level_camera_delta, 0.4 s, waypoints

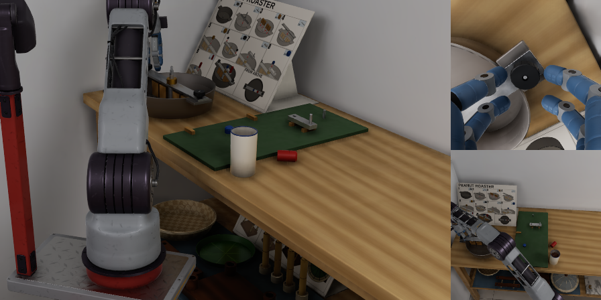R -198 570 2003, 7 100 1, 2 -1 100, 37, tips 18 -27 146, 18 27 146, -18 26 146, -18 -26 146. Camera 656, 1 38 92, 100 -2 0

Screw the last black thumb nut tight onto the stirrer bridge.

R494499514500394499499t500500500i500500500m500501500r500500500
